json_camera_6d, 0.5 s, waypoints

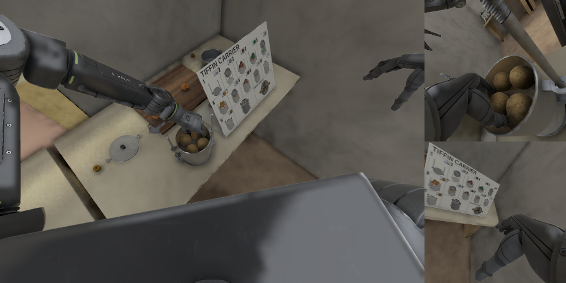R 411 -123 378, 0 46 89, -17 -88 45, 81, tips 13 -11 103, 18 89 104, 3 90 105, -11 90 102, -24 88 86. L -61 -31 600, 11 32 94, -96 -22 19, 31, tips 12 -9 105, 12 -69 105, 5 -37 62, -8 -34 55, -18 -33 49. Base. Camera 617, 0 -46 -89
{"right": {"position": [0.411, -0.123, 0.378], "rotation": [-0.985, 0.155, -0.080, -0.174, -0.875, 0.452], "gripper": 0.081, "thumb": [0.013, -0.011, 0.103], "index": [0.018, 0.089, 0.104], "middle": [0.003, 0.090, 0.105], "ring": [-0.011, 0.090, 0.102], "little": [-0.024, 0.088, 0.086]}, "left": {"position": [-0.061, -0.031, 0.600], "rotation": [-0.269, 0.923, -0.276, -0.956, -0.222, 0.190], "gripper": 0.031, "thumb": [0.012, -0.009, 0.105], "index": [0.012, -0.069, 0.105], "middle": [0.005, -0.037, 0.062], "ring": [-0.008, -0.034, 0.055], "little": [-0.018, -0.033, 0.049]}, "base": [0.000, 0.000, 0.000]}

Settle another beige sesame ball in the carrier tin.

{"right": {"position": [0.412, -0.123, 0.378], "rotation": [-0.985, 0.155, -0.079, -0.174, -0.875, 0.451], "gripper": 0.081, "thumb": [0.013, -0.011, 0.103], "index": [0.018, 0.089, 0.104], "middle": [0.003, 0.090, 0.105], "ring": [-0.011, 0.090, 0.102], "little": [-0.024, 0.088, 0.086]}, "left": {"position": [-0.063, -0.045, 0.561], "rotation": [-0.255, 0.924, -0.284, -0.960, -0.207, 0.188], "gripper": 0.032, "thumb": [0.012, -0.009, 0.105], "index": [0.012, -0.069, 0.105], "middle": [0.005, -0.037, 0.062], "ring": [-0.008, -0.034, 0.055], "little": [-0.018, -0.033, 0.049]}, "base": [0.000, 0.000, 0.000]}
